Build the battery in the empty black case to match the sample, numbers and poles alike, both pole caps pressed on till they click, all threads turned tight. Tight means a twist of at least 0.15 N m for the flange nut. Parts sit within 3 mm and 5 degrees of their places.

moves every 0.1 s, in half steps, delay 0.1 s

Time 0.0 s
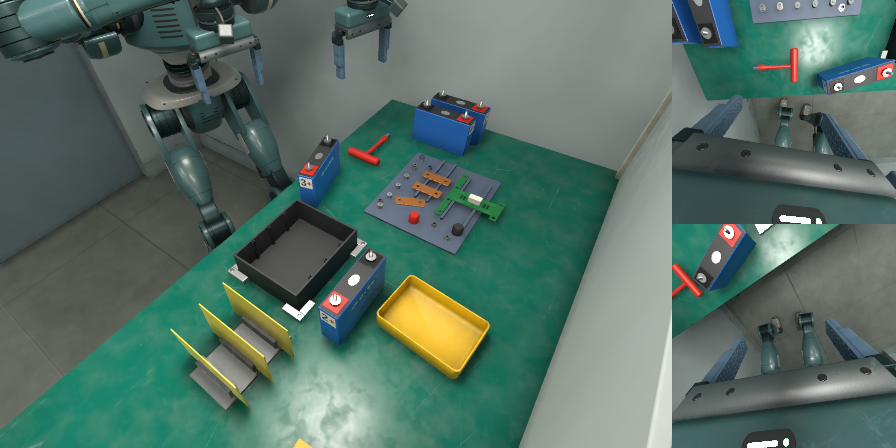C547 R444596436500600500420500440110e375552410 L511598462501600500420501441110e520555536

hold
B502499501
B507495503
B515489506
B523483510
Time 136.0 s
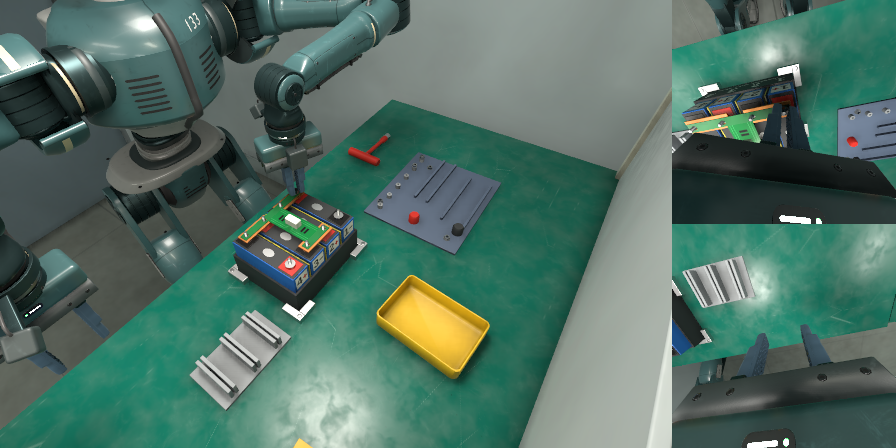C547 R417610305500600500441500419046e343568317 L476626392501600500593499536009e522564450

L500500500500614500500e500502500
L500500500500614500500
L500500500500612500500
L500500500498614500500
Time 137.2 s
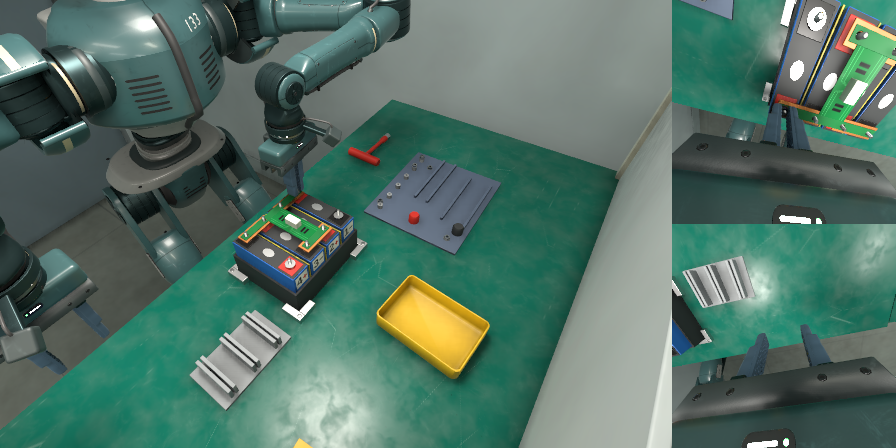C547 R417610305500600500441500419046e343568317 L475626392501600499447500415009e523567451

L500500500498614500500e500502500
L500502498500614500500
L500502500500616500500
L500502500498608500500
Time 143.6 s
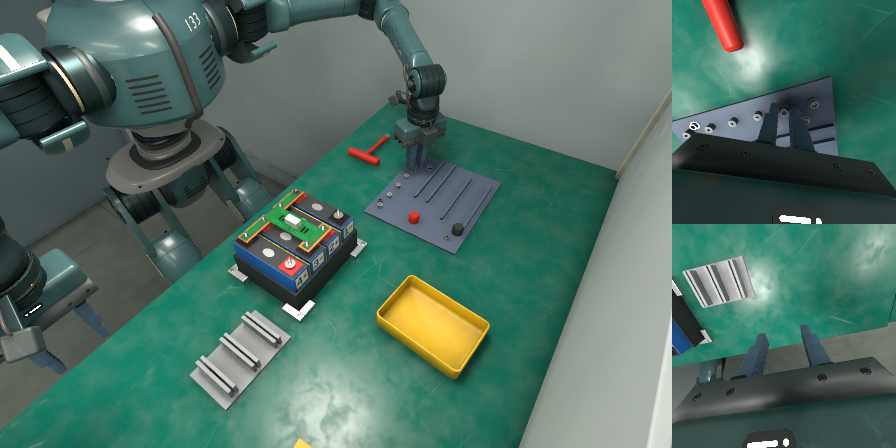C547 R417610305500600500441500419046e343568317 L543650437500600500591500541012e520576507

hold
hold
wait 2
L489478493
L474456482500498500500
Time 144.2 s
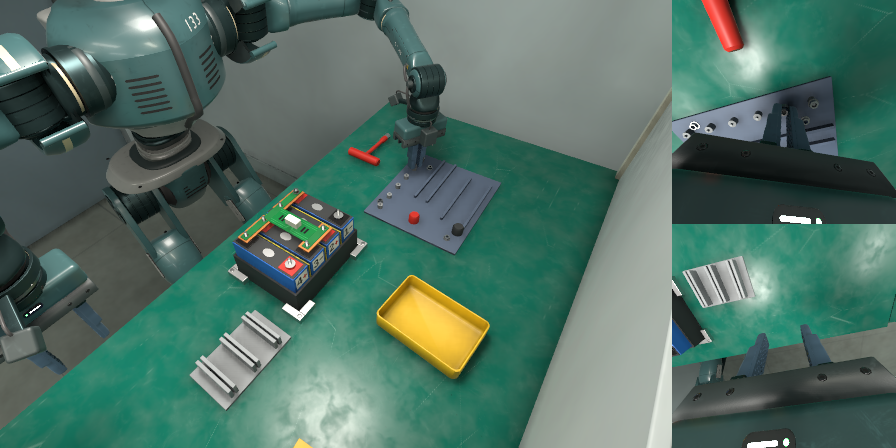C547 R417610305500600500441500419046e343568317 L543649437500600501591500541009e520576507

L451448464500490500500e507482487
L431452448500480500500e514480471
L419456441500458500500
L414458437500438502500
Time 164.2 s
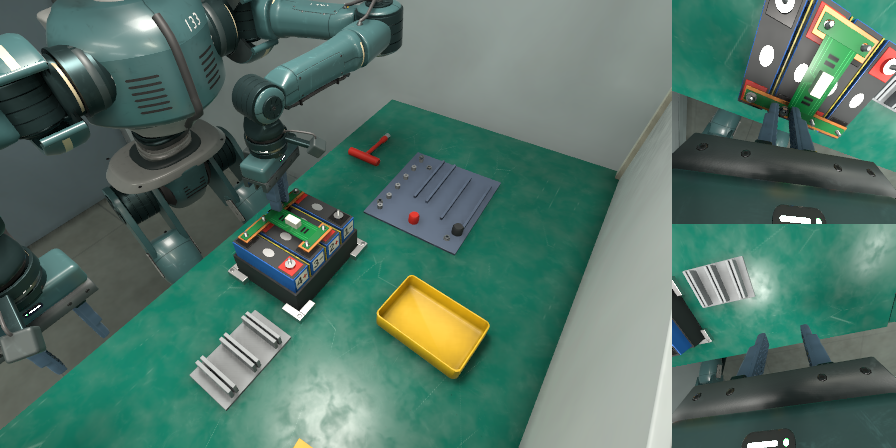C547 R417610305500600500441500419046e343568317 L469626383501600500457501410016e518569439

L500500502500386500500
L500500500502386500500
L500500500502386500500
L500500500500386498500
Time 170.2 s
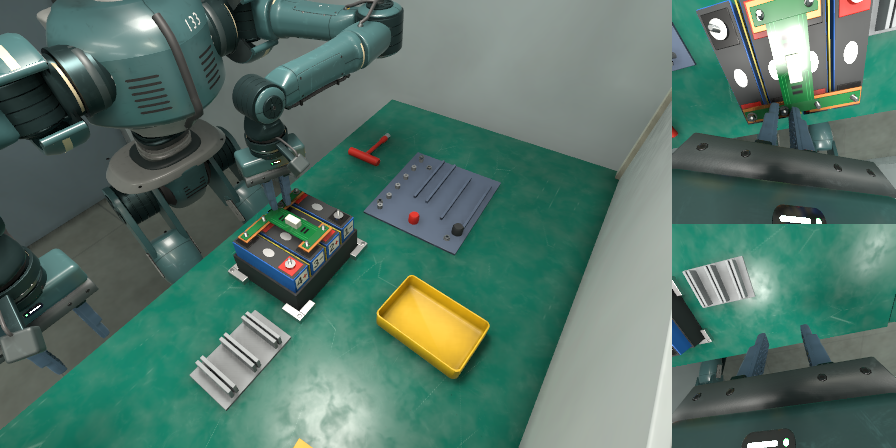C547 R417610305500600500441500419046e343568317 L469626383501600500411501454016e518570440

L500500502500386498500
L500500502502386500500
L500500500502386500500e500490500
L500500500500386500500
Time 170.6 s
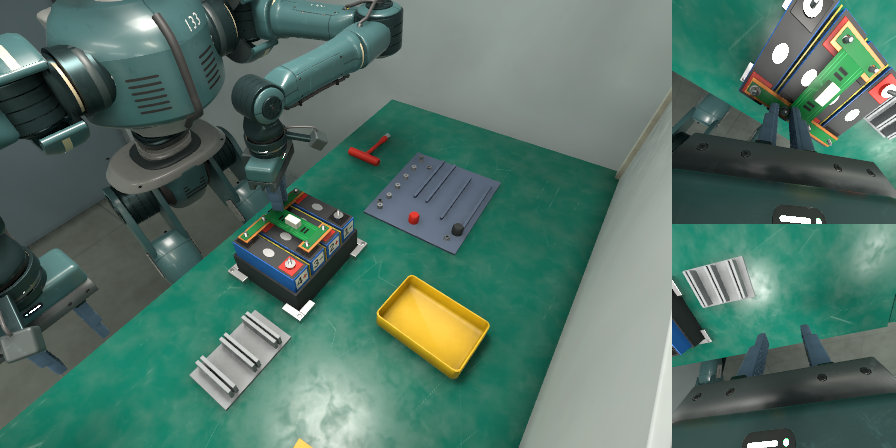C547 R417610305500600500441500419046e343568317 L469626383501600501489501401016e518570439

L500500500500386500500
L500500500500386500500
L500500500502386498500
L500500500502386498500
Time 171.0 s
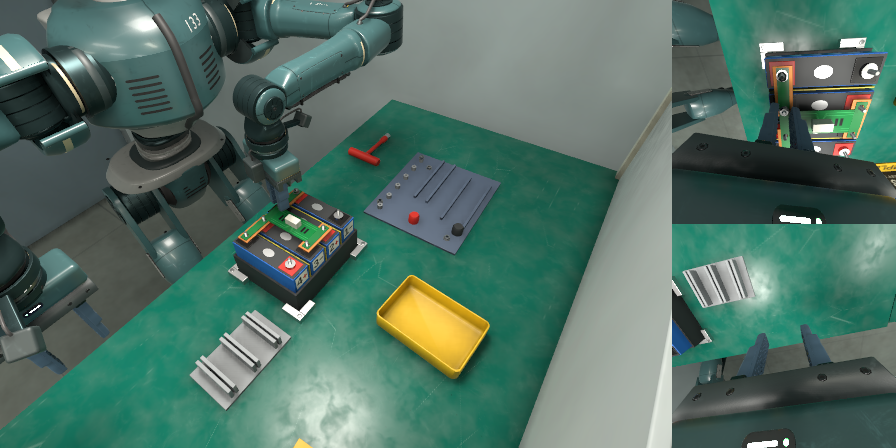C547 R417610305500600500441500419046e343568317 L469626383500600501569501428016e518568439

L500500500500386500500
L500500500500386500500
L500500500502386500500
L500500500502384498500
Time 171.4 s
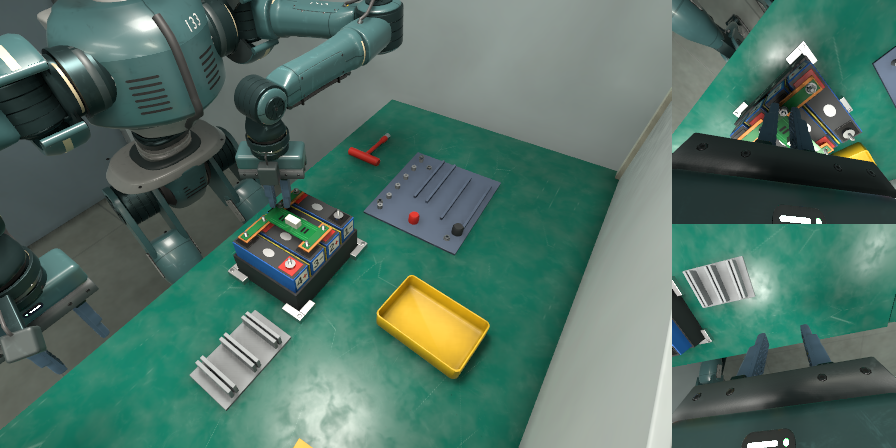C547 R417610305500600500441500419046e343568317 L469626383499600501600500506016e518568440

L500500500502386498500
L498500500500388500500e500490502
L500500500500386500500
L500500500502386498500
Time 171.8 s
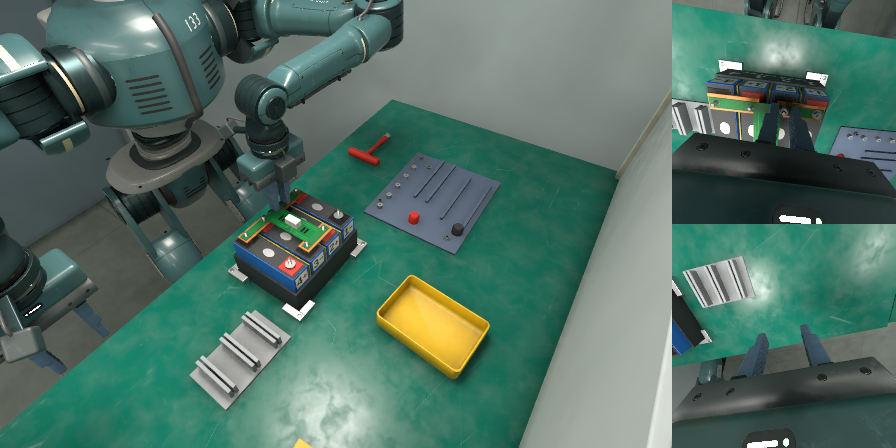C547 R417610305500600500441500419046e343568317 L468626383499600501568500573016e518567440

L500500498502394498500
L500500498500436500500
L500500500500478500484
hold
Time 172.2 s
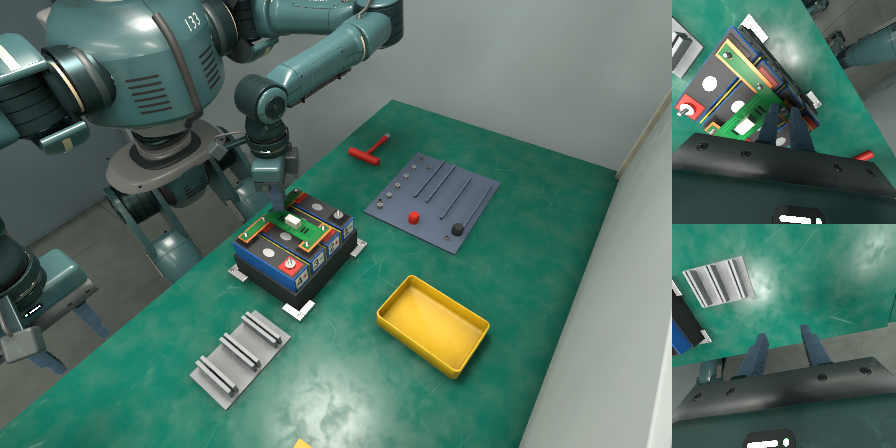C547 R417610305500600500441500419046e343568317 L468626382499600500502500600016e518566440

hold
hold
L500500500500508500500
L500500500500548500500
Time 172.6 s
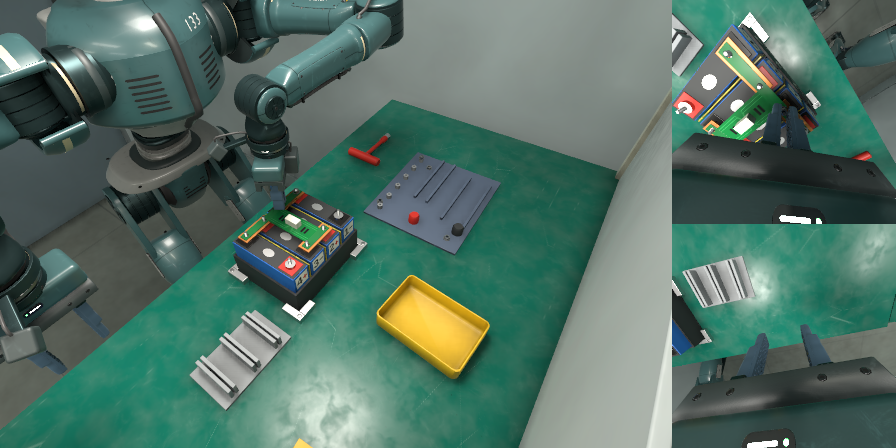C547 R417610305500600500441500419046e343568317 L468626383499600500502500600009e518566440

L500500500500592502500
L500500500498610502500
L500500500498612500500
L500500500498614500500
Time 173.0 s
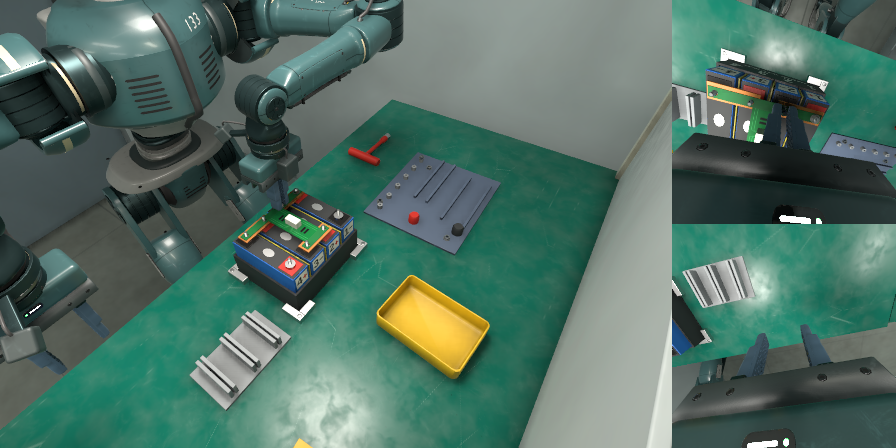C547 R417610305500600500441500419046e343568317 L469626383499600501564500577009e518567440

L500500500500614502500e500496500
L500500500498614502500
L500500500498614502500
L500500500498614502500
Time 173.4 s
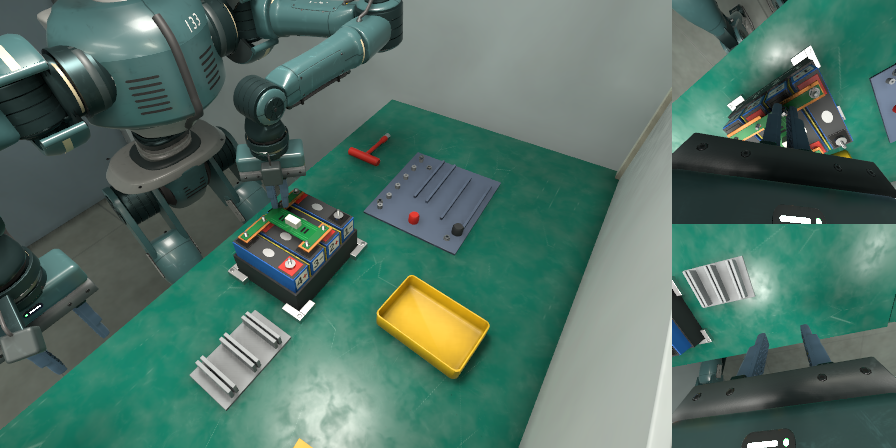C547 R417610305500600500441500419046e343568317 L469626383500600501600500500009e518567439

L500500500500612500500
L500500500498614500500
L500500500500614502500
L500500500500614502500
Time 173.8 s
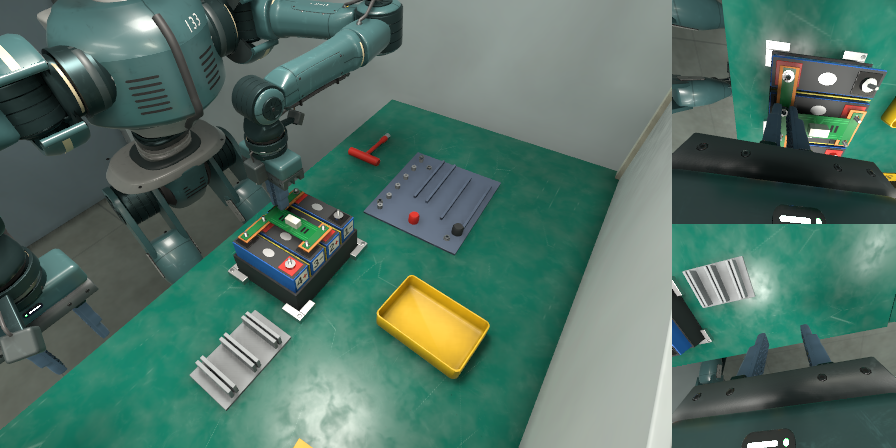C547 R417610305500600500441500419046e343568317 L469626383501600501565500424009e518569439

L500500500500614502500
L500500500500614502500
L500500500500614502500e500500500
L500500500498612502500
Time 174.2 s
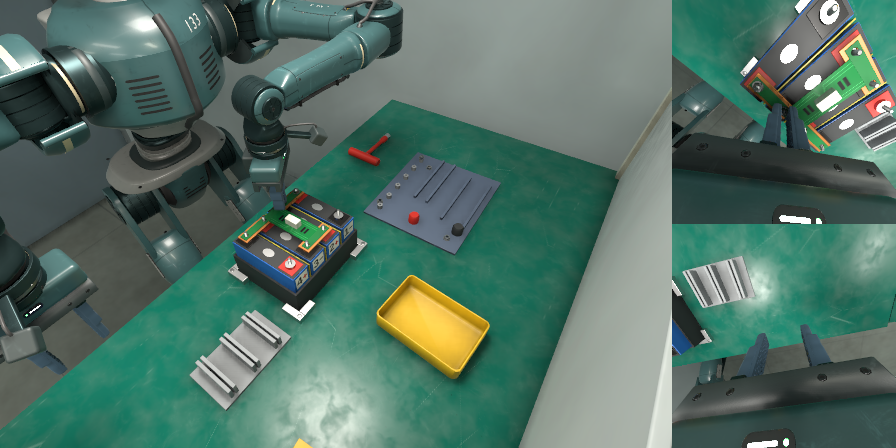C547 R417610305500600500441500419046e343568317 L469626383501600501483501401009e518570439

L500500500498612502500
L500500500500616500500
L500500500500616500500
L500500500500614500500
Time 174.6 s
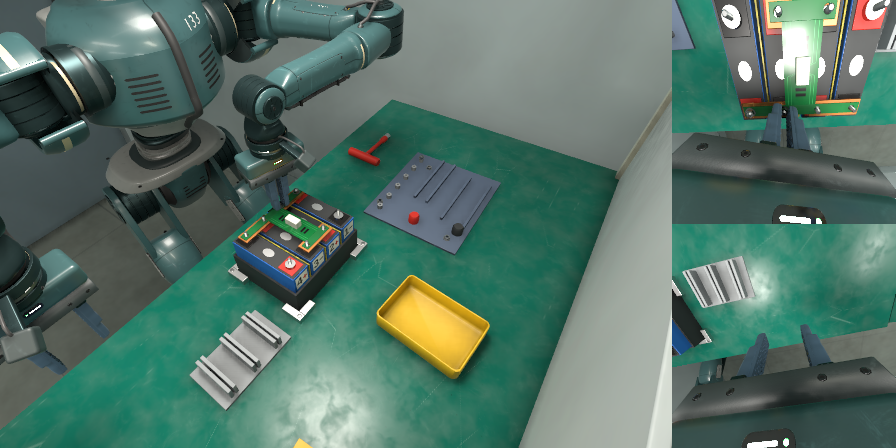C547 R417610305500600500441500419046e343568317 L469626383501600500420500440009e518570440

L500500500498614500500
L500500500498614500500
L500500500500608502500
L500500500500568500500
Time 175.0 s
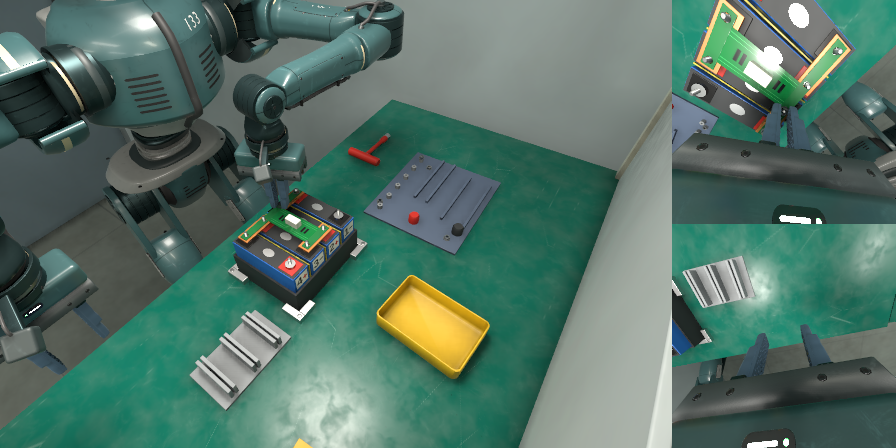C547 R417610305500600500441500419046e343568317 L469626383500600499405501531011e518571440

L500500500500522500500
L500500500500504500500
hold
L500500500500500500510
hold
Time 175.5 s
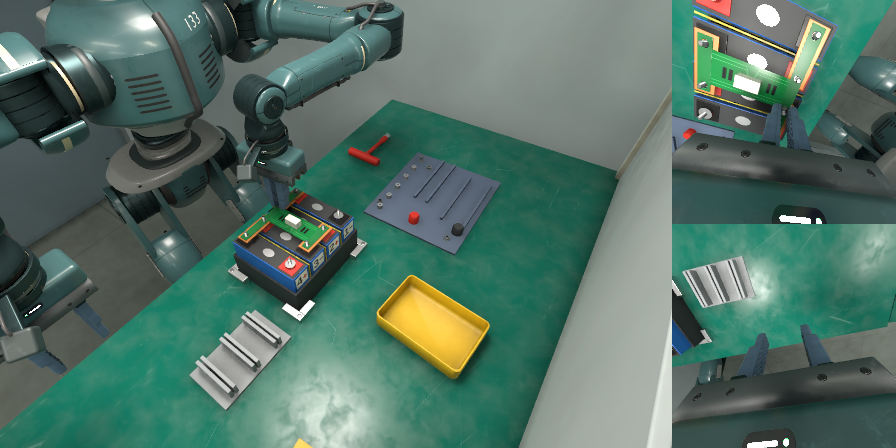C547 R417610305500600500441500419046e343568317 L469626383500600499413501549010e518571440

hold
hold
L502498502
L511480509
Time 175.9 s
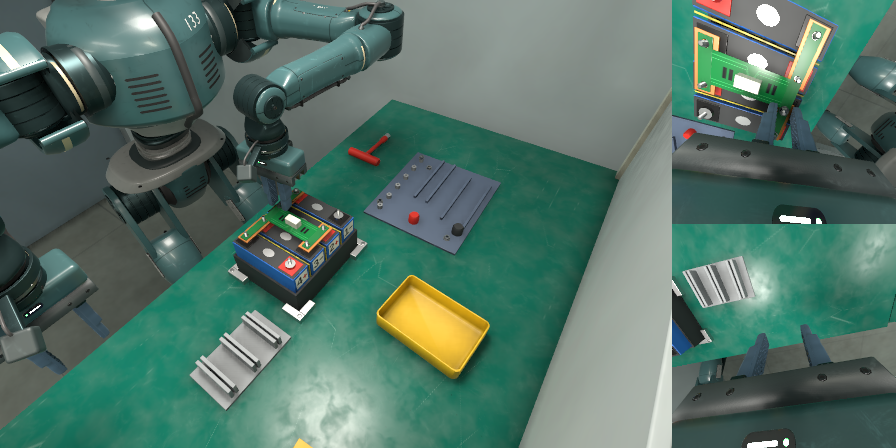C547 R417610305500600500441500419046e343568317 L469626383500600499413501549020e518571440

L526466518500498500500
L547474534500490500503e523478554
L562492547500476500500
L554500542500454500500
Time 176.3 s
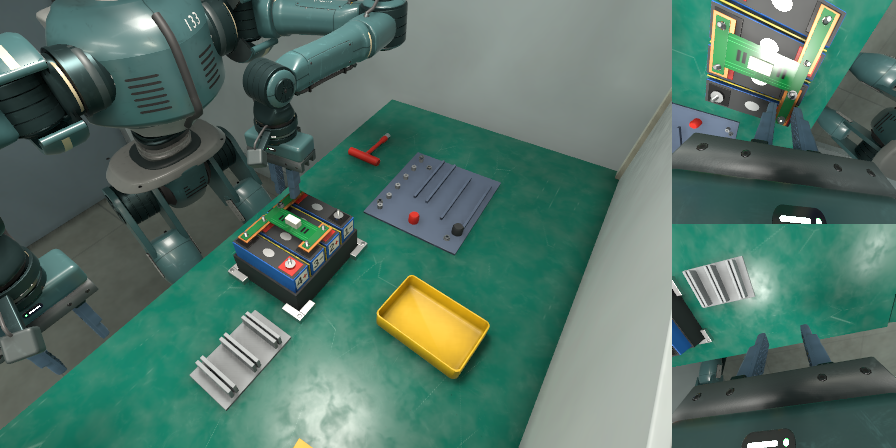C547 R417610305500600500441500419046e343568317 L473621386500600499412501548022e521568447

L539504531502432500500
L532506525502424500500
L532506525502424500500
L537506529502422500500
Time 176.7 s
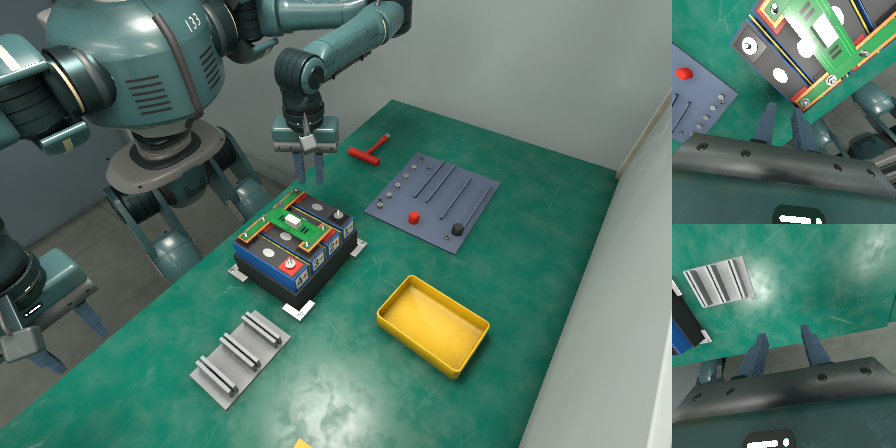C547 R417610305500600500441500419046e343568317 L484622395501600499400501502023e525568459

L539506529502420500500
L539508531502422500500
L541508533502424500500
L543508533500424498500e502498550
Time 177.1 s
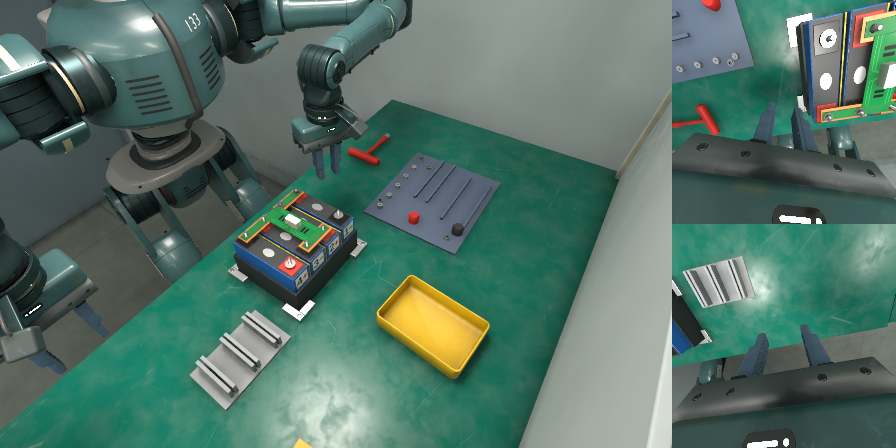C547 R417610305500600500441500419046e343568317 L493623401500600500417500445023e526569469

L545510534500422498500e500498552
L547510536500422500500e499504556
L549512538502424500500e496502552
L551512538502422500500
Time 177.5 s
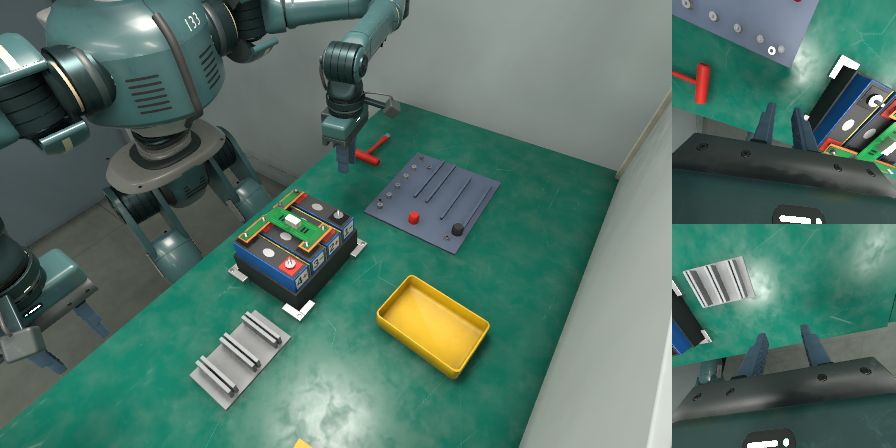C547 R417610305500600500441500419046e343568317 L503625409501600500462500407023e526570481

L552510540500422500500
L550512540500424500500
L549512538502422500500
L547512536502422500500
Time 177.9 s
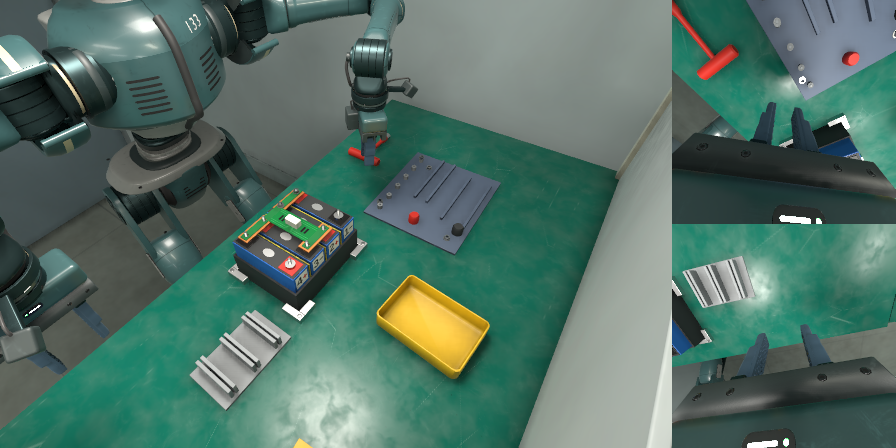C547 R417609305500600500441500419046e343568317 L514628418500600500521500402023e525571493

L547512536500422498500
L545512534500424498500
L543512531502422500500e492500529
L539512529502422500500e490498527
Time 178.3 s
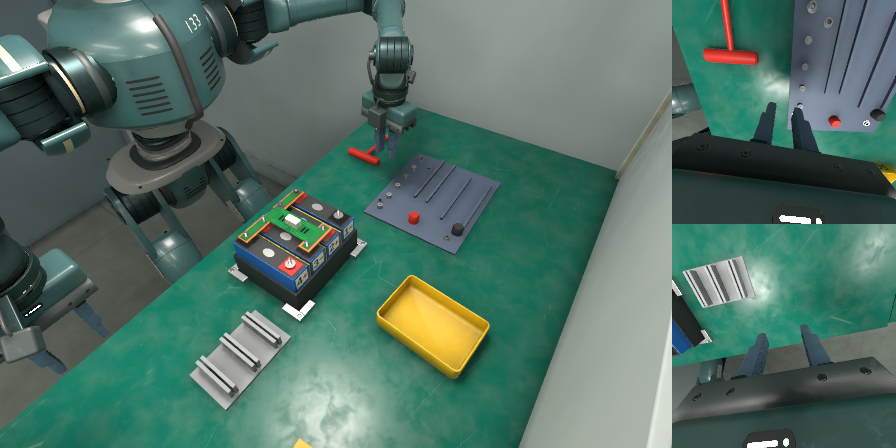C547 R417610305500600500441500419046e343568317 L524631426500600500573500431023e522573502

L537512529500422498500e490500525
L537512529500424498500e490502523
L534510527500424500500
L532510523500422500500
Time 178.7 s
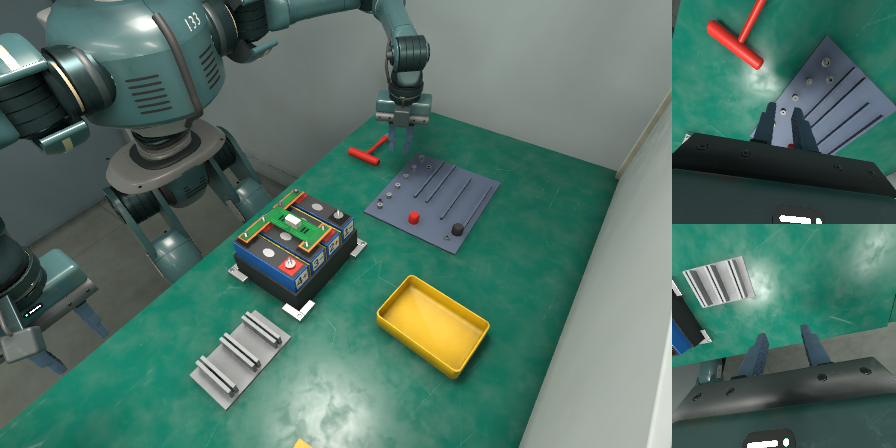C547 R417610305500600500441500419046e343568317 L533633433500600500599500485023e520573507

L534512525502426500500
L545520534502448500500
L558528543500472498500
L552532542500488498500
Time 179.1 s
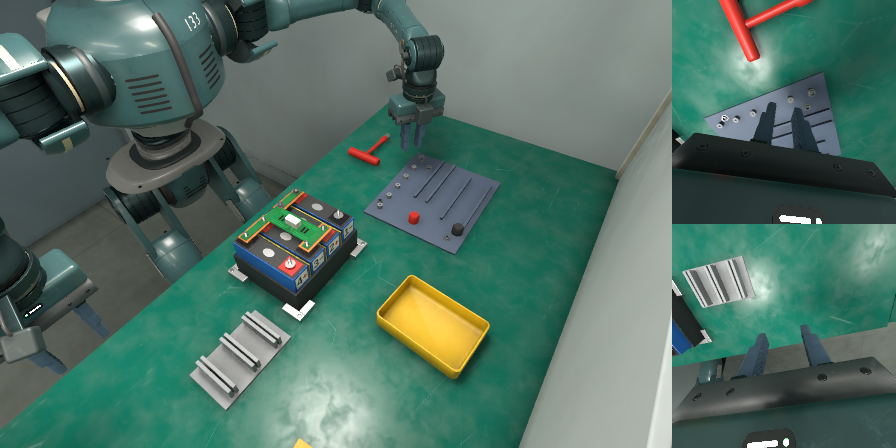C547 R417610305500600500441500419046e343568317 L541636439499600501594500535023e518574510

L535530529
L517518513
L504506504500500500500
hold
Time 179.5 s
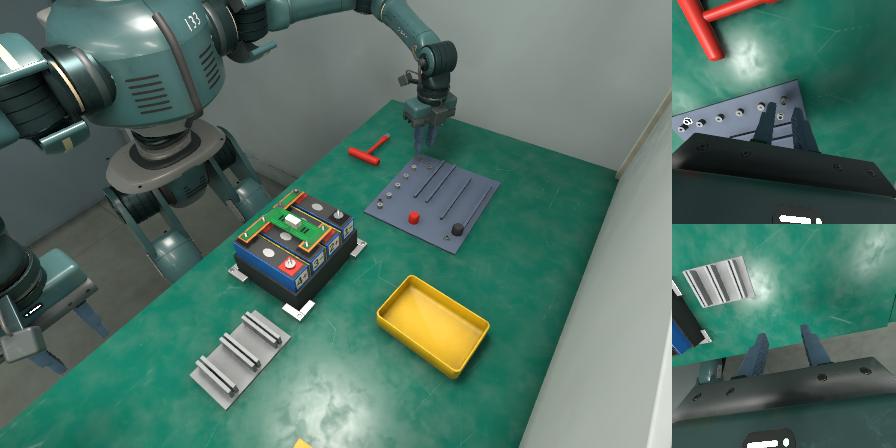C547 R417610305500600500441500419046e343568317 L549642446500600500592500540023e517575513

hold
L500516498
L498530498
L498532498
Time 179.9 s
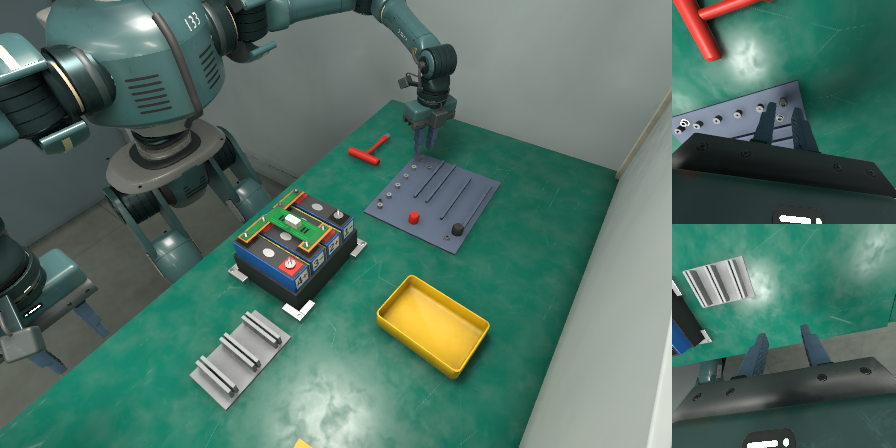C547 R417610305500600500441500419046e343568317 L549645445500600500591500541023e517576512

L498526500
L500516500
L500508500
hold
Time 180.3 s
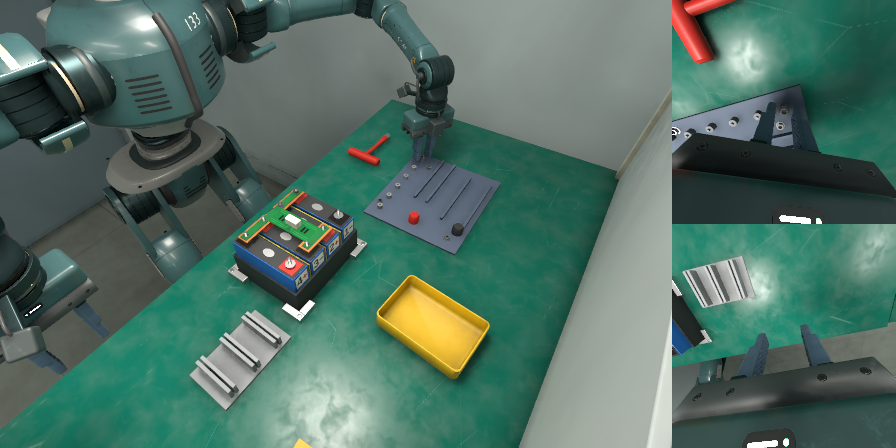C547 R417610305500600500441500419046e343568317 L549650445500600500591500541023e517577512

hold
L500500500500500498477
hold
hold
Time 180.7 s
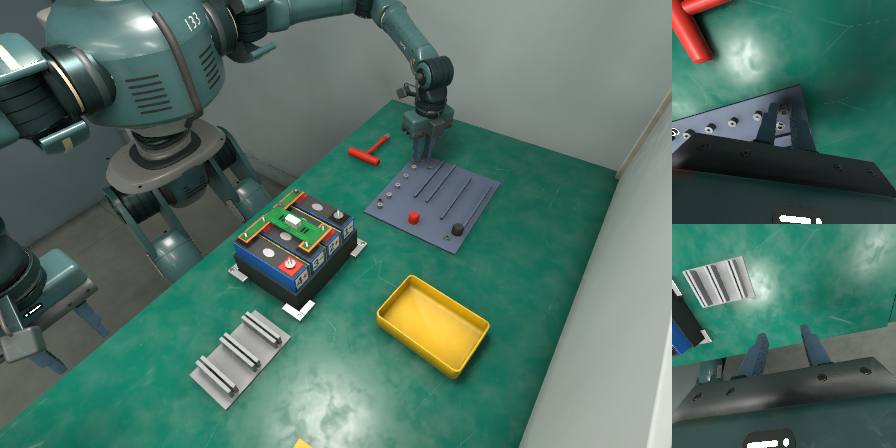C547 R417610305500600500441500419046e343568317 L549650445500600500591499540019e517577512

hold
hold
hold
L489476491
L474454478500498502500
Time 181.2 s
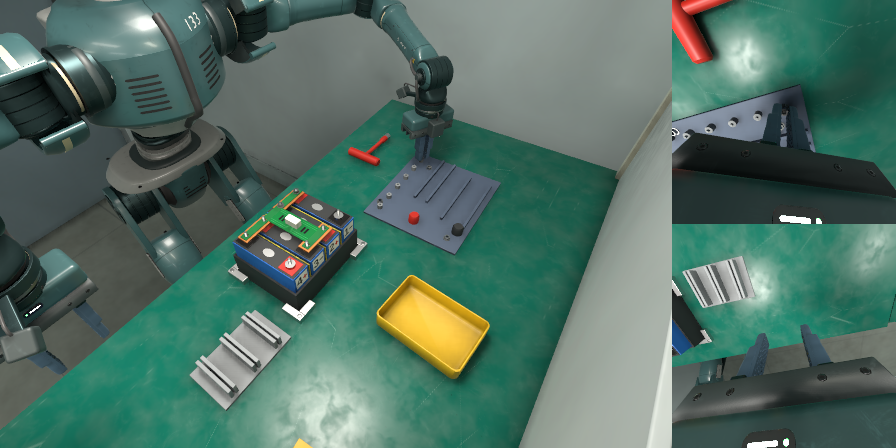C547 R417610305500600500441500419046e343568317 L549650445501600500591499541009e517577512

L448448458500496502500e507486489
L427452440500488500500e514484475
L414456429500466500500
L409460425500444502500
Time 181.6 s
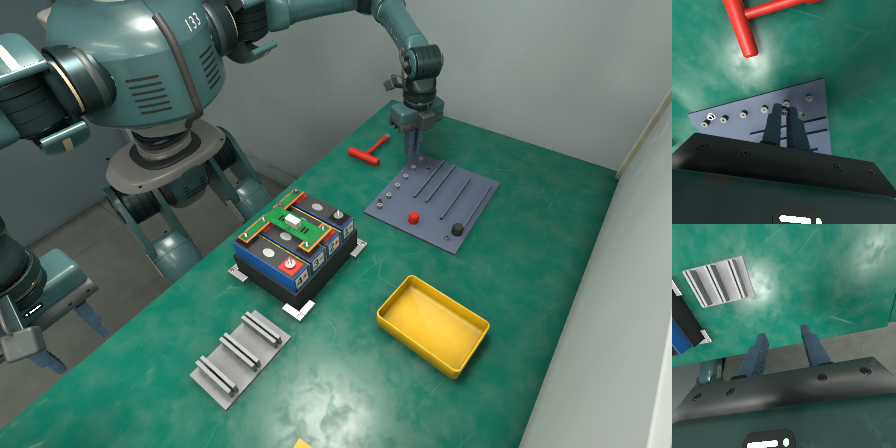C547 R417610305500600500441500419046e343568317 L541641439500600500590500543009e519574509

L407462426500438502500
L407464426502444500500
L405466424500448500500e521486412
L407468424500450502500e516482406
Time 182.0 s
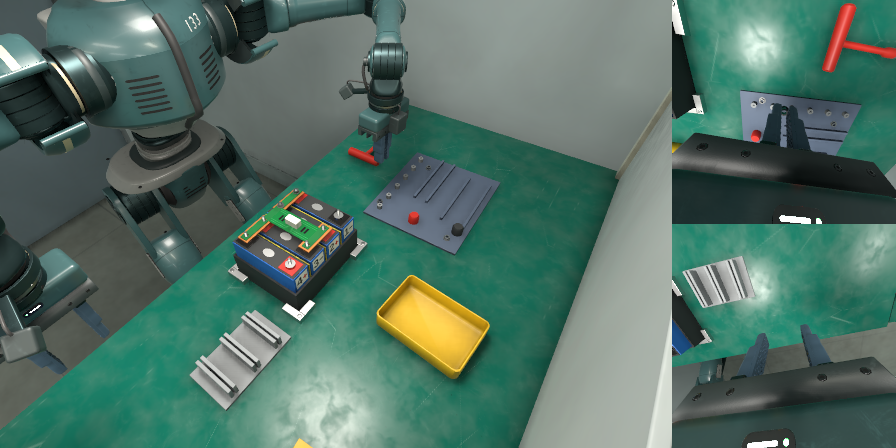C547 R417609305500600500441500419046e343568317 L518631420501600500563499577009e524573495

L409470423500452502500e509480397
L405470424500452500500
L405470424500450500500
L407470424500446502500
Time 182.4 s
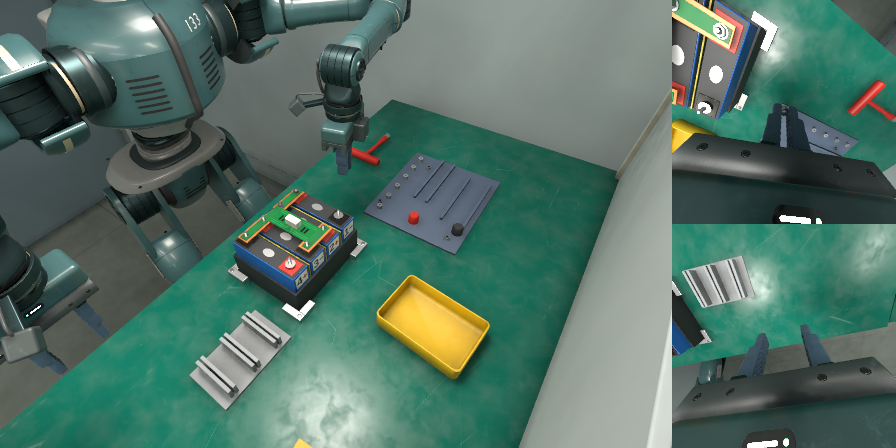C547 R417610305500600500441500419046e343568317 L497624403501600500531499595009e526569472

L407474424500440502500
L407476422500438500500
L410482427500454500500
L418490435498474500500
